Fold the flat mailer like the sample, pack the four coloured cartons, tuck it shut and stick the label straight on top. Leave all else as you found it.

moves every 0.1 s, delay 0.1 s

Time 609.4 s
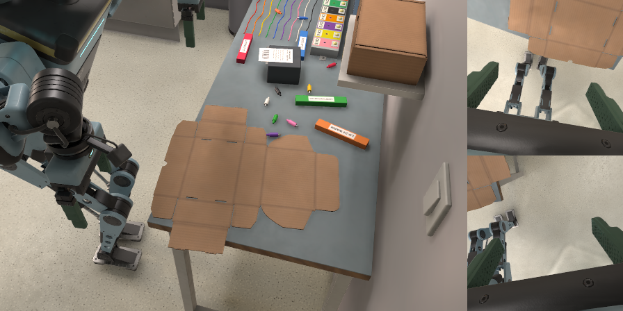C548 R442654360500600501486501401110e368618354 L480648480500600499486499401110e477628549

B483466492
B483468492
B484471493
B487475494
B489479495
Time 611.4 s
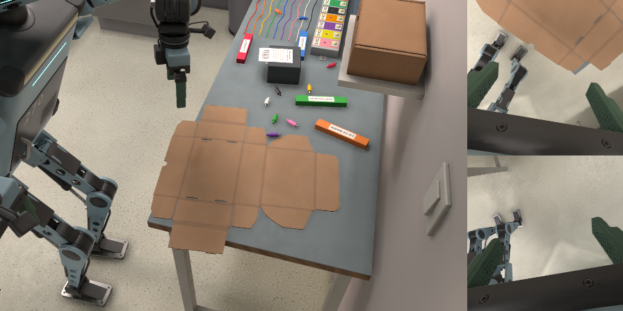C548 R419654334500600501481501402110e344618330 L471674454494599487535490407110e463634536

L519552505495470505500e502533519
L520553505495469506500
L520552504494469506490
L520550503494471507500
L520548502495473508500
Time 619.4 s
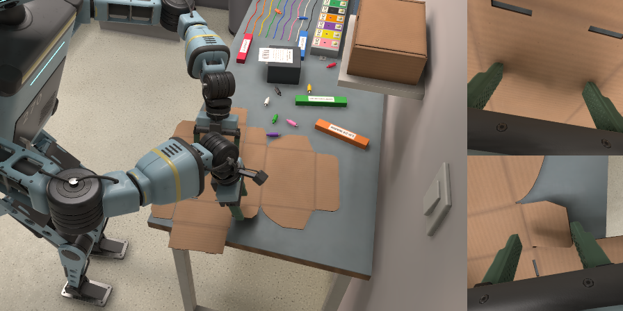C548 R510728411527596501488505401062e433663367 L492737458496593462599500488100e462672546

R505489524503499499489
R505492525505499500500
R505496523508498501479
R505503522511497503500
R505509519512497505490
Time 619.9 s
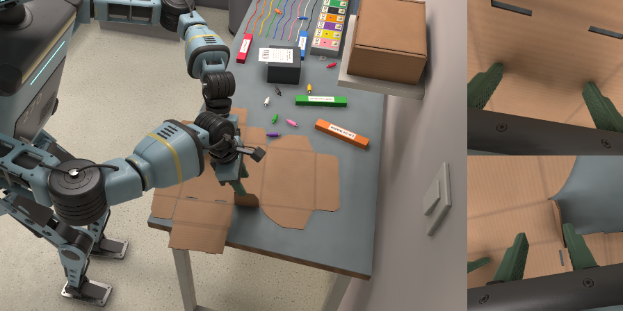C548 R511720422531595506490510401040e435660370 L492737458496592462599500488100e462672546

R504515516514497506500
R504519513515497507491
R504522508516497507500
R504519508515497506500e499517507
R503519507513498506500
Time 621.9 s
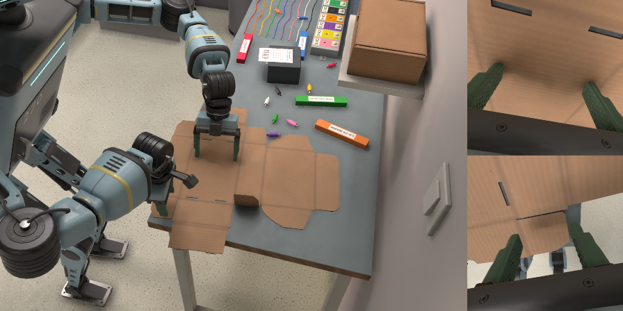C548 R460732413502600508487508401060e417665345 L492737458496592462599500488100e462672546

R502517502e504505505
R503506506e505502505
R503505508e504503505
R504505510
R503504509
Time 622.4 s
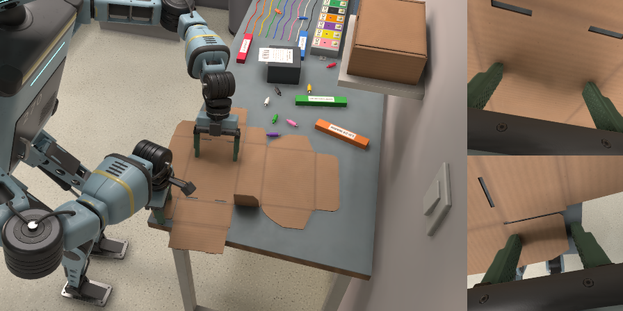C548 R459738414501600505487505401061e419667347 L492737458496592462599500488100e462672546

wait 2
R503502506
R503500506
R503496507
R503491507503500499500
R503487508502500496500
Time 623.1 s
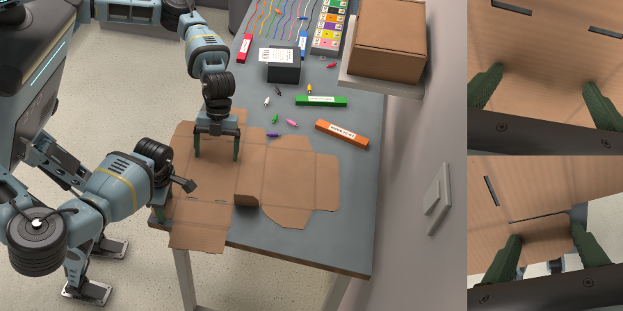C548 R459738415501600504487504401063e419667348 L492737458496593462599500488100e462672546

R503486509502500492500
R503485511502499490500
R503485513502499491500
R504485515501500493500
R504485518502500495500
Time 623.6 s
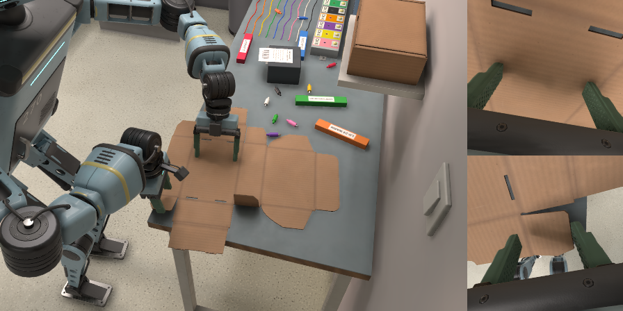C548 R460730417513599503487505401063e419664347 L492737458496593462599500488100e462672546

R505486522e510492509
R505489523503499499488
R505493523505499499500
R505496523509499500482
R505502521511499501500
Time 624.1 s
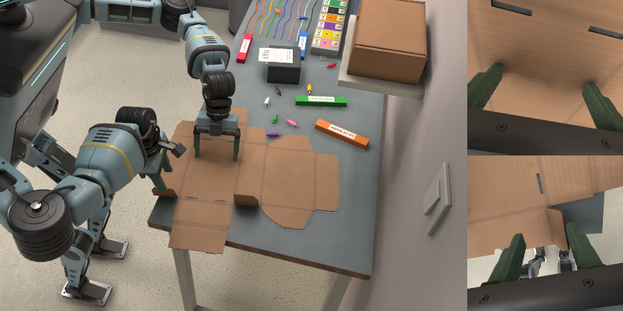C548 R461721426518598505488507401051e424659352 L492737458496592462599500488100e462672546

R505507519513498502490
R505513516514498503500
R505517513515498503490
R504520509515499503500
R503520507515499502500
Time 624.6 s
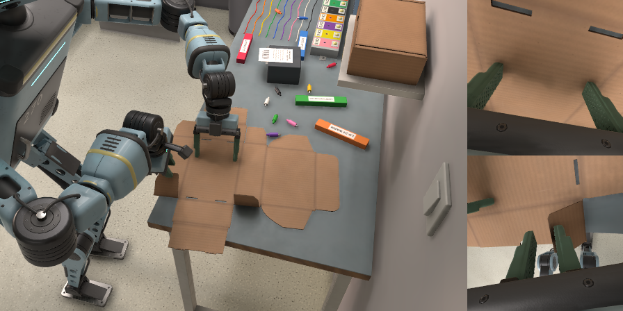C548 R462724436513595527490528405019e422667351 L492737458496592462599500488100e462672547

R503519507513499502500
R503512505509499502500
R507485497501500502500e502489499
R510461486493500503540e508470500
R514466471490500503500e504472498
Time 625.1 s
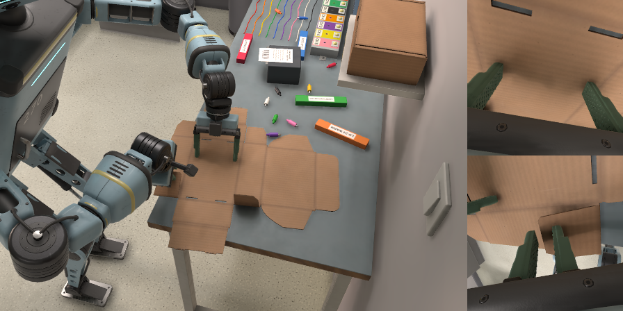C548 R463728438509590543490544411020e418672348 L492737458496592462599500488100e462672547

R517488456489500503500e497483494
R521505444488501503500e493489491
R522516440488501503500e493495492
R522517439488500503500e493498493
R521518439488500503500e496498496
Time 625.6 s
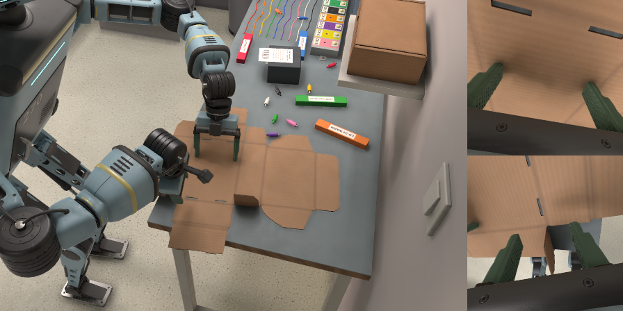C548 R473721414505597524487524404060e417663345 L492737458496592462599500488100e462672546

R519521446490500503500e499500499
R516524457492500502500
R510530476498500500500
R504531493503500499500
R502520503
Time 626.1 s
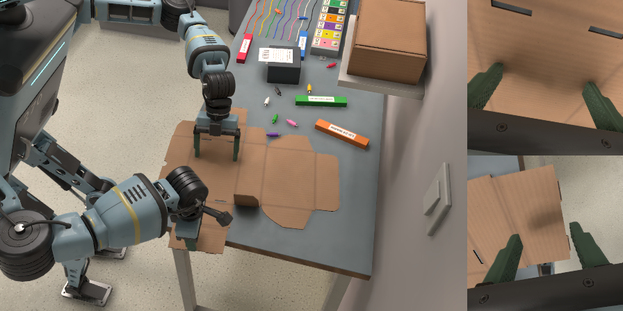C548 R481734390501600510487510401060e416665344 L492737458496592462599500488100e462672546

R503507508
R504501510
R503501509
R503501507501500500500
hold
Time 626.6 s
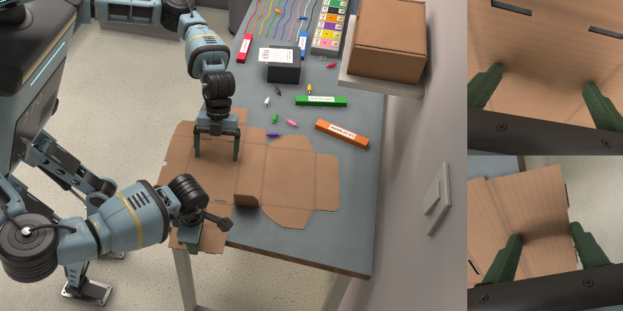C548 R481738392502599511487511402062e417668345 L492737458496592462599500488100e462672546

hold
R502495506499500500500
R502490506496500500500
R502488508497499496500
R502487509499499491500
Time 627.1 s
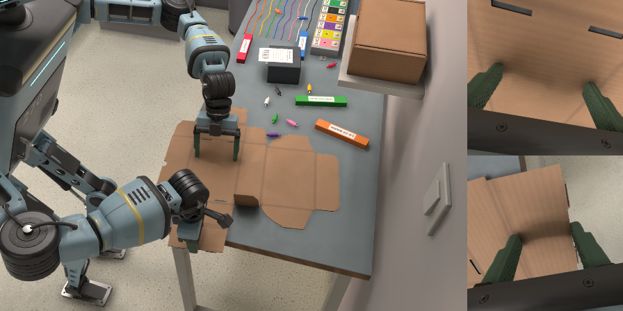C548 R481736392501600507486507401062e418667346 L492737458496593462599500488100e462672546

R503485511501500489500
R503485513501500490500e494491493
R503485515501500492500
R503485518501499494500
R504485521501499497500
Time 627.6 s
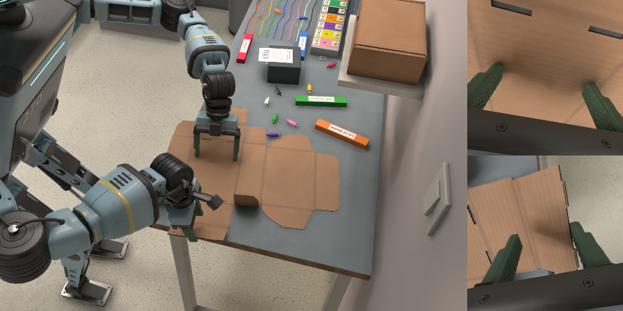C548 R482728395518598503487506401062e415662343 L492737458496592462599500488100e462672546

R505487523502500499489
R505489522504499500500
R504492521507498501488
R504497521510498501500
R504504520511498502489
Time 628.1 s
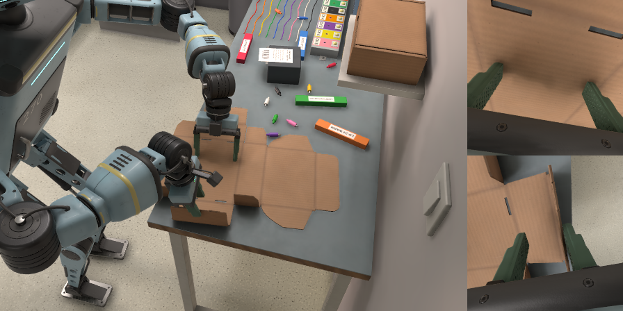C548 R483720406521597508489511401041e418661346 L492737458496592462599500488100e462672546

R505510518513498504500
R504510514513498504520
R502493504503500502500e502494501
R500475492492501500500
R498477472490501500500
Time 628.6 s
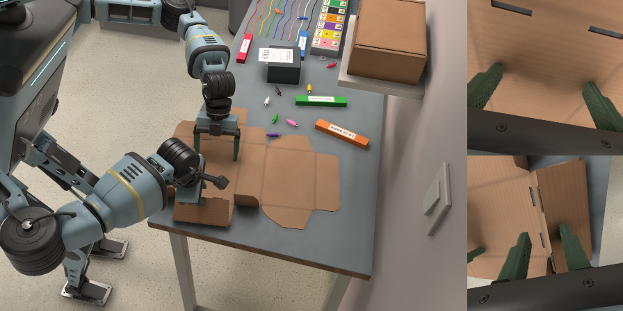C548 R484721414516595525490527404044e419664347 L492737458496592462599500488100e462672547

R495494453492501501500
R495512449494501501500
R496525458495501501500e482505485
R499531477496501501500e492507494
R501529496497501501490
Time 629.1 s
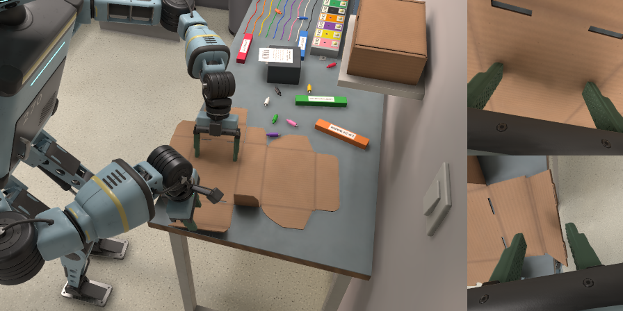C548 R481720393516598511489513401050e412660340 L492737458496592462599500488100e462672546

R504516512497500501500
R505502520496500501479
R505495521495501501500
R505494518496501501500
R504496511
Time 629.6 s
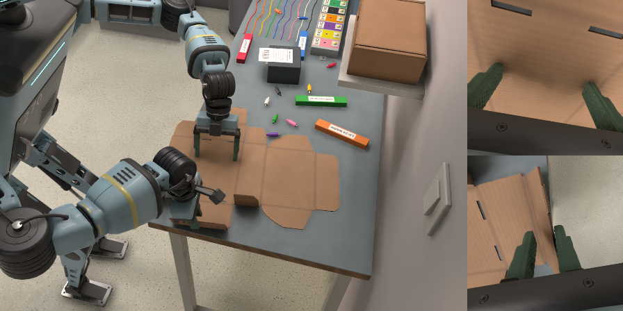C548 R482726399514599504488505401024e417662345 L492737458496592462599500488100e462672546

hold
R502501500500500500500
R502501499500500500476
hold
R501502500
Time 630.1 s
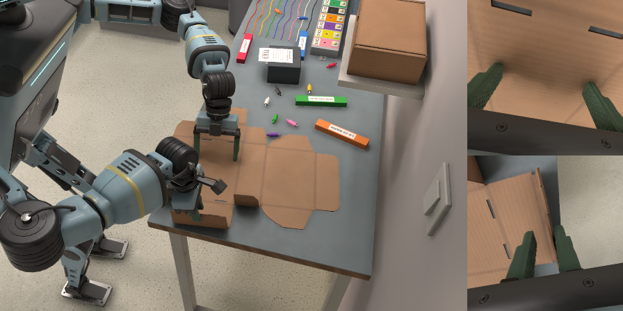C548 R483725401514599502487504401018e419661347 L492737458496592462599500488100e462672546

hold
hold
hold
R502490506496501501500
R503477511491501502500e516483516
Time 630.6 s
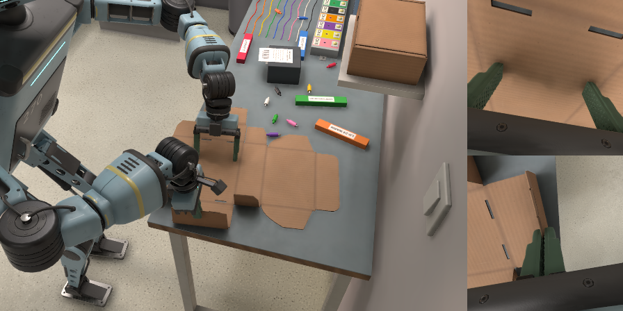C548 R483724401514599500487502401002e419661347 L492737458496592462599500488100e462672546

R505469521488502502500e523476527
R506468530487503502500e527476537
R507472537487503502500e529479546
R507482537488503502500e525486547
R506490529492502501500
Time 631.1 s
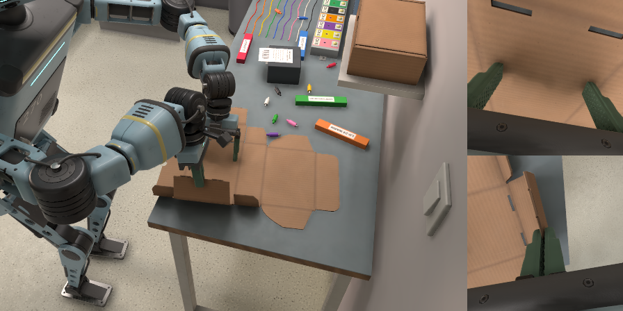C548 R484709415510596474485476404002e432650364 L492737458496592462599500488100e462672546

R505496518495502500514
R503499508
hold
R502501500
R502500499502500500514 L499514501
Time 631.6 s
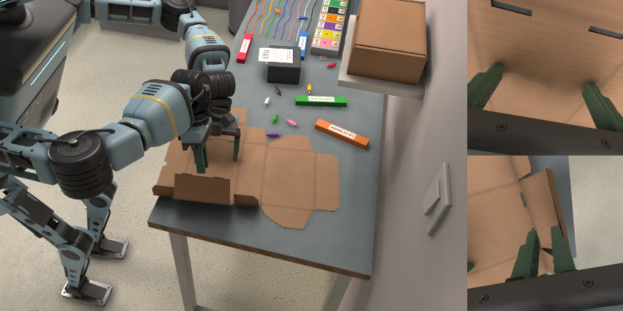C548 R485707422509594468483470406016e437648376 L492737458496592462599500488100e462672546

R502492496510496500500 L501498503501503499500
R501486495517489499500 L503480507502508498500
R501498501515479501500 L509473513503518494500
R501516511509471503500 L513480520504528490500
R503526516505467504500e500514499 L517489525505532490500
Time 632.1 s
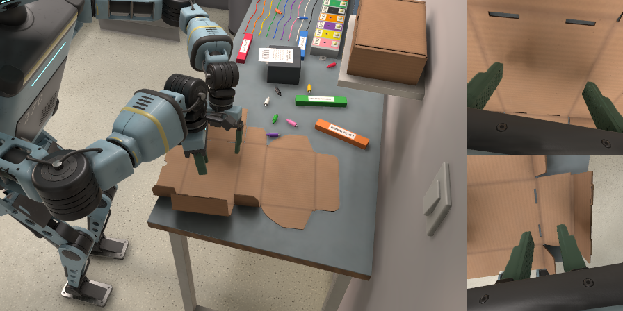C548 R486705422512599490506489401030e433649366 L495729462495594467595494468100e462668548

R504526516504466503500 L519491525505532490500
R502526515504466502500 L518492523505532490500
R501526515505466502540 L519493522505533490460
R502526514505466501540 L521496520505533492500
R502525514504467499540e501515504 L522500517505532493500e502493492
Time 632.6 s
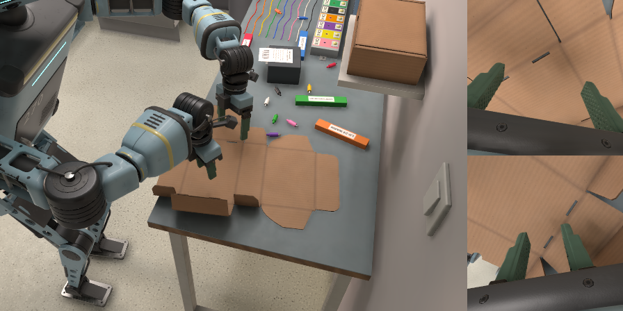C548 R487719431509599506565499424047e433658367 L505724475496598479557485419089e463663549

R502525513505468498540e500513503 L524502515505532493500
R502525513505468498531 L526504514505532494500
R502526513505467497500 L526506513505532495500
R502523513506469497500 L525506512505530495500
R501514507504481498500 L516504507504519496500
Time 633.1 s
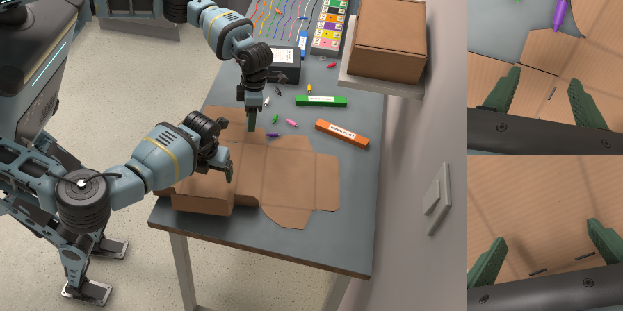C548 R488732438504598520597501476100e434667370 L519726484498600490499490400060e464662542

R500504502
hold
hold
R500501500
hold
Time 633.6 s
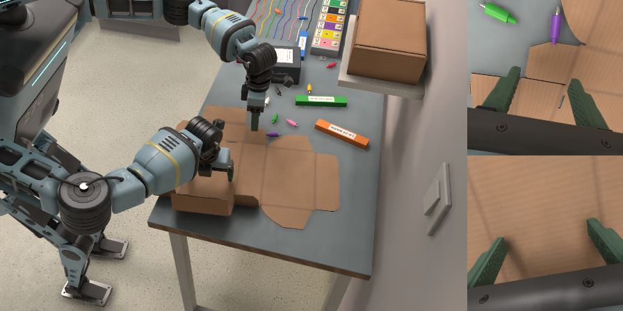C548 R488734439503597523599500486100e434670371 L521726485499600493488493401060e465662539

R500501500
hold
L501501500
hold
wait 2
L499507501
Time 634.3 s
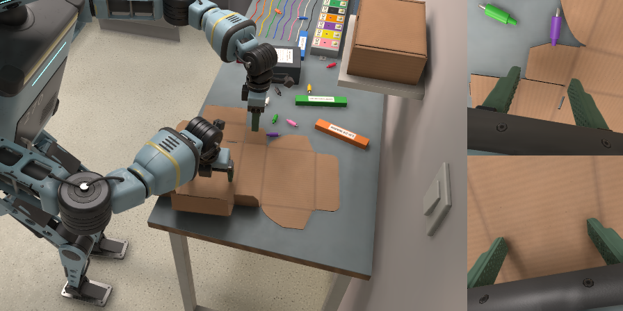C548 R488735439503597523599500486100e434671371 L521727485499600493488493401060e465662539

L499514501
L499517501
L499516500
L499518500
L500519500
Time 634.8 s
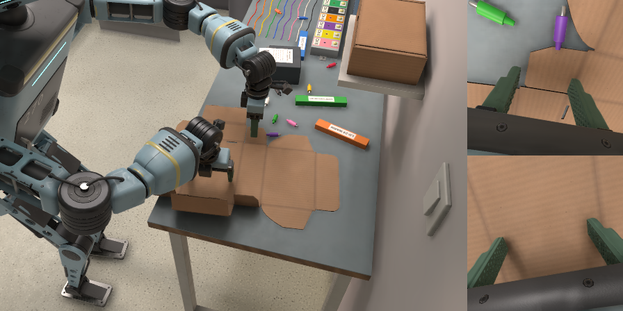C548 R488735439503597523599500486100e434671371 L521734485499600493488493401060e464665539

L500512496
R500501499 L499504491
R499501491 L498503487
R498502483 L498503485
R499506486 L497502484498501501500
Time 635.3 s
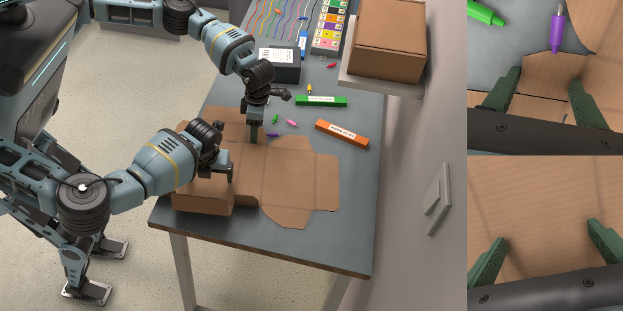C548 R488735437503597522599500486100e433671370 L521738483500600495488495401061e464668536

R500512495 L497502485
R500515499 L498502491
R500514500
R500515500 L499502495
hold
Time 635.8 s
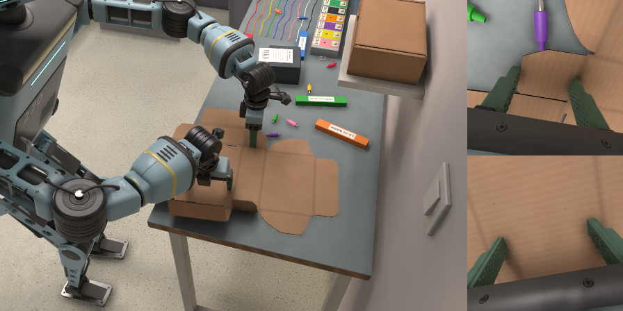C548 R488738434503597523599500486100e432672368 L520738479500600494488494401061e465668532

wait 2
L499500494498501501500
L499496494
L499492494498500500500
L499488493498500494500
L499486492497500487500
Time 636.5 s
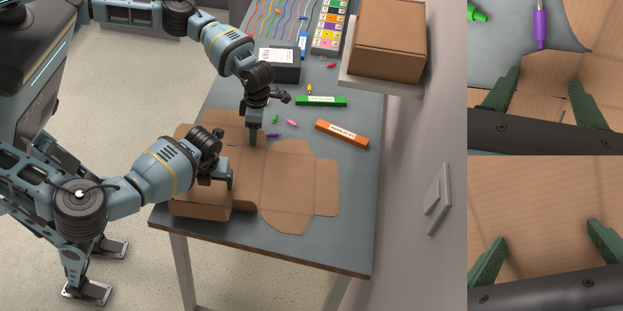C548 R488738434503597523599500486100e432672368 L520736479501600494487494401062e465667533

L498485490496501484500
L498485488496501485500
L498484485496500488500
R500515500500500500500 L497484482496500492500
L497486479
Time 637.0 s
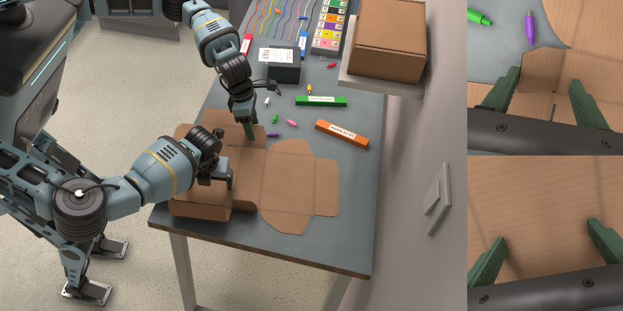C548 R488738434503597523599500486100e432672368 L519726476528596491485495401062e464662544

L497489476497501500488
L497493476495501502500
L497498476493502504483e501499492
L497504478491503506500
L497509480489503508490
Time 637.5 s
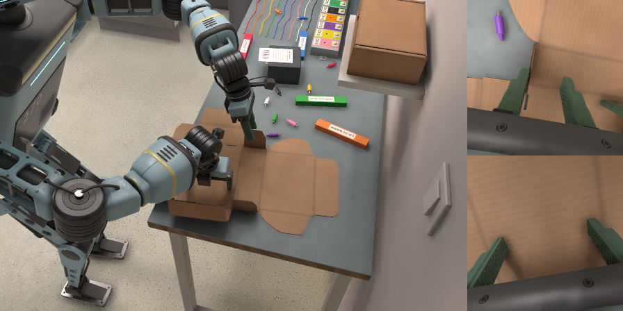C548 R488738434503597523599500486100e432673368 L518719465527595484483488402040e465658540

L498515483488503511500
L499519486488503512491
L501521490487502512500
L501519492487502511500
L500519493489501509500
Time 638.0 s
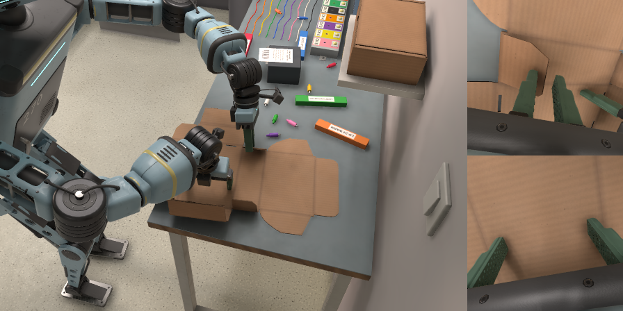C548 R488738434503597523599500486100e432672368 L517727457507592462483464408020e465667537

L500513494492501507500
L497487501500501504500
L491463511507500502540
L481464519509499500500
L470484525510499500500
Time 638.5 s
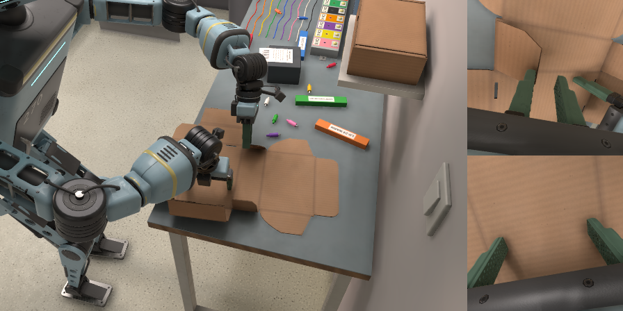C548 R488738434503597523599500486100e432672368 L513720459500591460485460410032e464667538

L461501530511500501500
L455510532510500501500
L453514532510500501500e491494532
L452515533511500501500
L452515533511500501500
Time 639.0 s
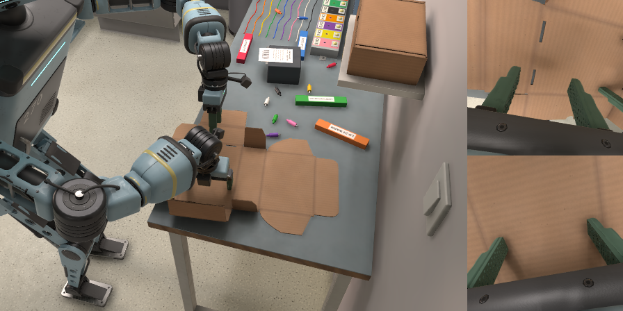C548 R488738434503597523599500486100e432672368 L489722475500597478486478404060e461661556

L454515532510500501500
L461519526508500501500
L471524519506500501500
L485528510501500501500
L496528502496500501500
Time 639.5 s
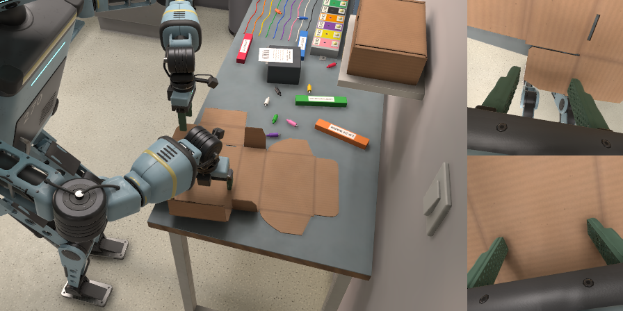C548 R488738434503597523599500486100e432672368 L468732488499600492486492401060e456663567

L500519497e498507502
L501507494499500501500
L501500492
L501500493
L501501495
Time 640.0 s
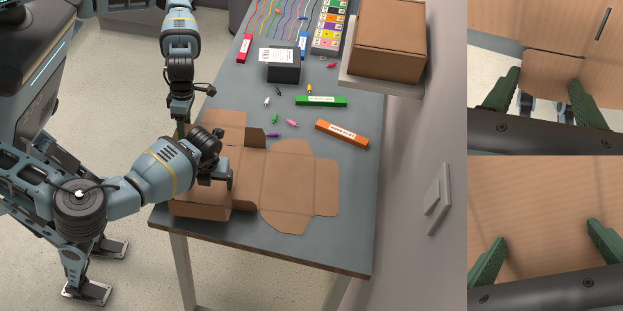C548 R488738434503597523599500486100e432672368 L467738486498599488487488402061e455666567

hold
hold
L501496495502500500500
L501491494504500499500
L501487493502500495500
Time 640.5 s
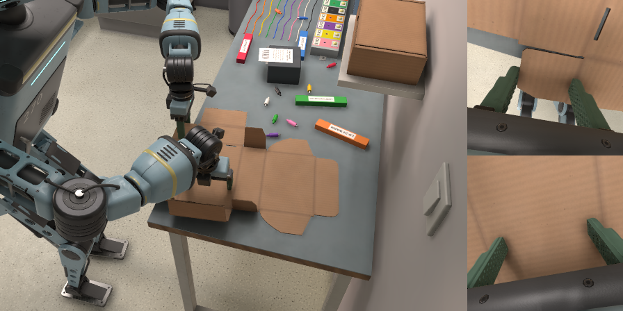C548 R488738434503597522599500486100e432672368 L467737486499600492487492401062e456666565

L500486492498501492500
L500486491497501492500
L500486489497500492500
L500485486497500493500
L499485484498500495500
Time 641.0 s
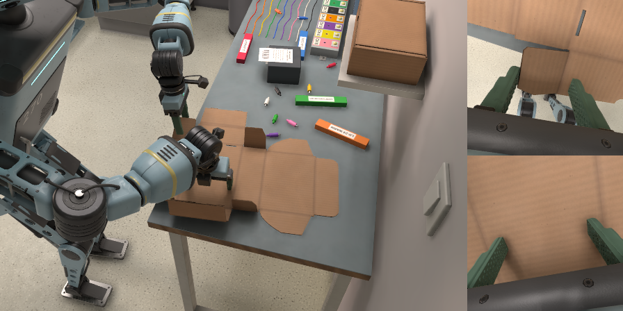C548 R488738434503597522599500486100e432672368 L467729483513599492486494401062e458662563

L498486482
L499487481499501500489
L500489481496501501500
L499492481494501502480
L498497481492501503500e501501498
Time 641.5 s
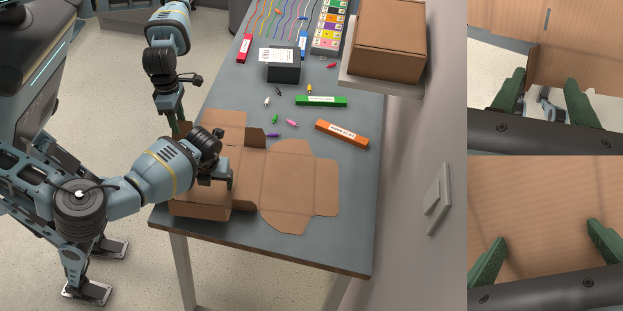C548 R488738434503597523599500486100e432672368 L465721474515598488485490402043e460660557

L498502481490502505490
L499509484488502507500
L500514486487501507489
L501518490487501507500
L501520492487501507500
